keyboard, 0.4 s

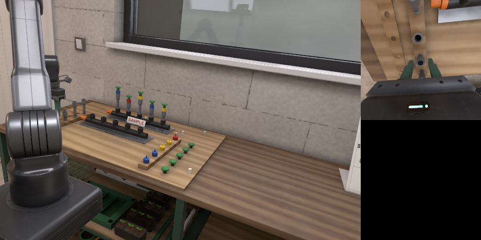R -545 423 1113, 0 100 0, 91 0 -42, 39. Base. Camera 508, 3 34 94, 100 -10 0

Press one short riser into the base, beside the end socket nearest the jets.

> f12 s1
